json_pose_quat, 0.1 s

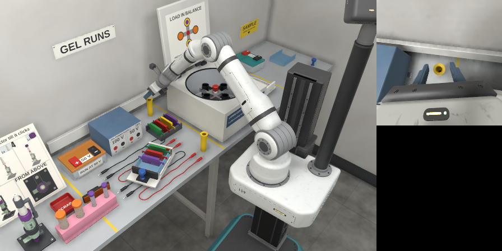R -63 -739 137, 7 -63 -77, -99 -12 1, 53. Base. Camera 961 316 1117, -61 -48 -63, -62 78 0
{"arm": {"position": [-0.063, -0.739, 0.137], "rotation": [0.228, 0.704, -0.624, 0.250], "gripper": 0.053}, "base": [0.000, 0.000, 0.000]}

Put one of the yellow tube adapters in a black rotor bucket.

{"arm": {"position": [-0.062, -0.737, 0.132], "rotation": [0.225, 0.712, -0.615, 0.253]}}
